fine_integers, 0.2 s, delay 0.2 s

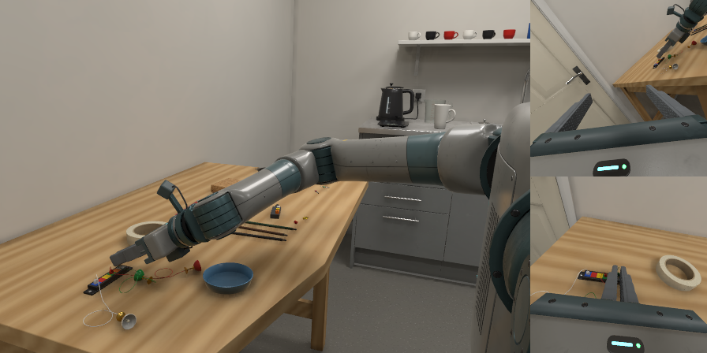R 772 -71 35, 87 8 -48, 10 -100 1, 7. L 565 346 116, 87 -48 -7, -46 -77 -43, 128. Camera 173 477 409, 43 -87 -25, -90 -44 1
77192,-7064,3472,-26631,-1365,-15769,691,56545,34554,11621,20167,-10445,21132,12800

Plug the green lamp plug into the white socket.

76684,-7144,3164,-26677,-1381,-15708,471,56551,34543,11609,20161,-10451,21141,12800
